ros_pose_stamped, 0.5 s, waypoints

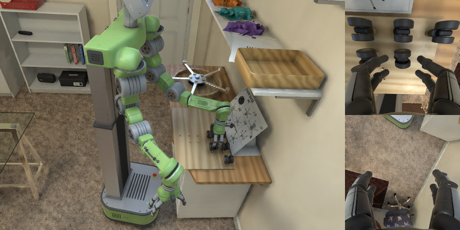R 326 -512 974, 0 0 -100, 86 52 0, 126, tips 18 -74 147, 18 74 147, -18 74 147, -18 -74 147. L 536 8 899, 0 0 -100, 22 -98 0, 61, tips 19 39 147, 18 -38 147, -18 -39 146, -18 39 146. Base. Camera 368 -1068 1978, -8 75 -65, 98 16 7
right_pose: {position: {x: 0.3260, y: -0.5124, z: 0.9743}, orientation: {x: -0.491, y: -0.871, z: 0.000, w: 0.001}}
right_gripper: {position: 0.1261}
right_thumb: {thumb_x: 0.0184, thumb_y: -0.0738, thumb_z: 0.1467}
right_index: {index_x: 0.0184, index_y: 0.0737, index_z: 0.1467}
right_middle: {middle_x: -0.0184, middle_y: 0.0737, middle_z: 0.1467}
right_ring: {ring_x: -0.0184, ring_y: -0.0737, ring_z: 0.1467}
left_pose: {position: {x: 0.5365, y: 0.0076, z: 0.8987}, orientation: {x: 0.994, y: 0.109, z: 0.002, w: 0.001}}
left_gripper: {position: 0.0615}
left_thumb: {thumb_x: 0.0185, thumb_y: 0.0390, thumb_z: 0.1467}
left_index: {index_x: 0.0184, index_y: -0.0385, index_z: 0.1467}
left_middle: {middle_x: -0.0184, middle_y: -0.0391, middle_z: 0.1465}
left_ring: {ring_x: -0.0184, ring_y: 0.0389, ring_z: 0.1465}
base: {forward: 0.0000, left: 0.0000, turn_left: 0.000}

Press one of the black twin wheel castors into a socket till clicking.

right_pose: {position: {x: 0.3262, y: -0.5123, z: 0.9743}, orientation: {x: -0.491, y: -0.871, z: 0.000, w: 0.001}}
left_pose: {position: {x: 0.5373, y: 0.0083, z: 0.8531}, orientation: {x: 0.991, y: 0.131, z: 0.000, w: 0.000}}
left_gripper: {position: 0.0619}
left_thumb: {thumb_x: 0.0185, thumb_y: 0.0393, thumb_z: 0.1467}
left_index: {index_x: 0.0184, index_y: -0.0395, index_z: 0.1466}
left_middle: {middle_x: -0.0184, middle_y: -0.0386, middle_z: 0.1466}
left_ring: {ring_x: -0.0184, ring_y: 0.0386, ring_z: 0.1464}
base: {forward: 0.0000, left: -0.0001, turn_left: 0.000}
